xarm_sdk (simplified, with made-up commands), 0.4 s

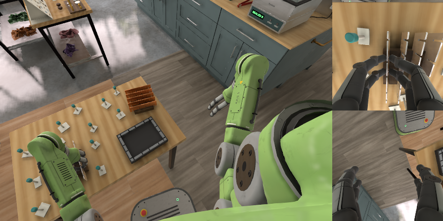R 384 -414 973, 0 0 -100, 19 98 0, 126, tips 18 -74 147, 18 74 147, -18 74 147, -18 -74 147. L 412 302 812, 0 0 -100, -20 98 0, 4, tips 18 10 147, 18 -10 147, -18 -10 147, -18 10 147. Base. Camera 98 -23 1588, 51 -17 -84, -32 -95 0
right.set_servo_cartesian([384.1, -413.8, 972.9, 179.8, -0.1, 169.0])
right.set_gripper_position(850)
right.move_thumb(18.5, -73.8, 146.7)
right.move_index(18.4, 73.7, 146.7)
right.move_middle(-18.4, 73.7, 146.7)
right.move_ring(-18.4, -73.7, 146.7)
left.set_servo_cartesian([412.3, 302.2, 811.8, -179.9, 0.0, -168.5])
left.set_gripper_position(28)
left.move_thumb(18.4, 9.8, 146.6)
left.move_index(18.4, -10.4, 146.6)
left.move_middle(-18.4, -10.5, 146.8)
left.move_ring(-18.4, 10.4, 146.7)
base.move(0.0, 0.0, 0.0)

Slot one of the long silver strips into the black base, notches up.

right.set_servo_cartesian([384.1, -413.7, 972.9, 179.8, -0.1, 169.0])
left.set_servo_cartesian([411.5, 304.7, 811.0, -179.9, 0.1, -168.4])
left.set_gripper_position(0)
left.move_thumb(18.4, -1.1, 141.9)
left.move_index(18.4, 5.2, 139.5)
left.move_middle(-18.4, 5.3, 139.7)
left.move_ring(-18.4, -5.1, 139.5)
base.move(-0.1, 0.1, 0.0)
